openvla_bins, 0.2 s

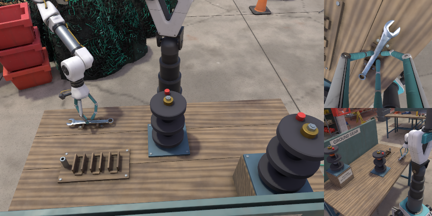R -372 57 1240, 6 81 59, -2 -59 81, 25, tips 0 -21 199, 15 9 199, -16 9 199. Base. Camera 971, -1 -68 -73

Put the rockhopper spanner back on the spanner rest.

128 128 128 128 128 128 47 128 127 128 129 128 128 128 128 128 128 128 128
